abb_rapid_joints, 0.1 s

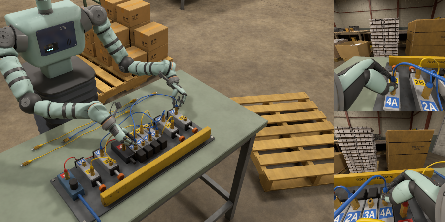R joints 51 14 -43 65 25 -54 114, 644 7 95, 32 63 -71, 89 -46 0, 3, tips 15 28 105, 14 49 106, 6 38 53. L joints 24 16 18 86 54 -71 48, 585 311 96, 34 -60 -73, -89 -46 -3, 3, tips 14 -28 104, 14 -49 106, 6 -38 53. Torso joints 352. Base. Camera 1435 -538 1036, -57 53 -63, 67 75 2
T_ROB_R: MoveAbsJ [51.2,13.8,-42.6,65.2,24.7,-53.5,113.9], vmax, fine, tool0;
T_ROB_R: g_MoveTo 2.5;
T_ROB_R: Set_thumb [14.5,28.2,104.6];
T_ROB_R: Set_index [13.6,48.8,105.6];
T_ROB_R: Set_middle [5.6,37.9,52.6];
T_ROB_L: MoveAbsJ [23.7,15.6,17.6,86.4,53.8,-71.4,47.6], vmax, fine, tool0;
T_ROB_L: g_MoveTo 2.6;
T_ROB_L: Set_thumb [14.4,-28.1,103.9];
T_ROB_L: Set_index [13.6,-48.6,105.8];
T_ROB_L: Set_middle [5.8,-38.0,52.9];
Set_torso [351.7];
Set_base [0.0,0.0,0.0];

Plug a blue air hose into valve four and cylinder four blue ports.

T_ROB_R: MoveAbsJ [50.0,10.0,-40.2,64.6,17.7,-59.6,122.1], vmax, fine, tool0;
T_ROB_R: g_MoveTo 0.0;
T_ROB_R: Set_thumb [15.7,52.0,94.6];
T_ROB_R: Set_index [18.4,25.8,94.6];
T_ROB_R: Set_middle [5.5,37.9,52.5];
T_ROB_L: MoveAbsJ [22.2,12.4,17.2,89.4,44.2,-68.9,54.2], vmax, fine, tool0;
T_ROB_L: g_MoveTo 0.0;
T_ROB_L: Set_thumb [14.7,-49.4,94.9];
T_ROB_L: Set_index [17.4,-26.8,96.1];
T_ROB_L: Set_middle [5.8,-38.0,52.7];
Set_base [-0.1,0.0,0.0];
